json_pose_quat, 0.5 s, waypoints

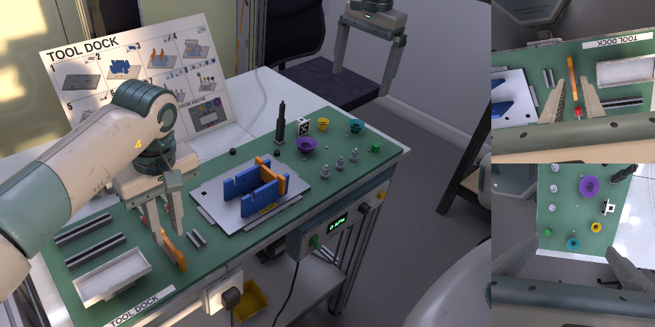R 554 -315 1051, 0 0 -100, 100 2 0, 128. L 495 239 942, 0 0 -100, -2 100 0, 28. Base. Camera 60 400 1485, 60 -46 -65, -60 -80 2
{"right": {"position": [0.554, -0.315, 1.051], "rotation": [0.002, -0.701, -0.713, -0.001], "gripper": 0.128}, "left": {"position": [0.495, 0.239, 0.942], "rotation": [0.001, -0.009, 1.000, 0.000], "gripper": 0.028}, "base": [0.000, 0.000, 0.000]}

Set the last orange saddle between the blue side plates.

{"left": {"position": [0.495, 0.239, 0.901]}}
